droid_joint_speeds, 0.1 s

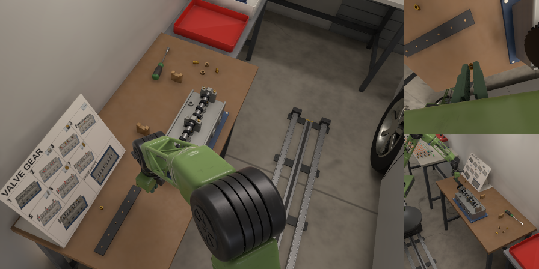R joints 4 28 108 0 44 -32, 774 -48 121, 0 0 -100, 46 -89 0, 9. Torso joints 548. Base. Camera 287 197 1205, 45 -38 -81, -53 -84 11

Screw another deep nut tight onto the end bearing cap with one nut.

[0.12, 0.02, -0.29, 0.02, 0.28, -1.39, 1.00, 0.000, 0.000, 0.000, 0.00]
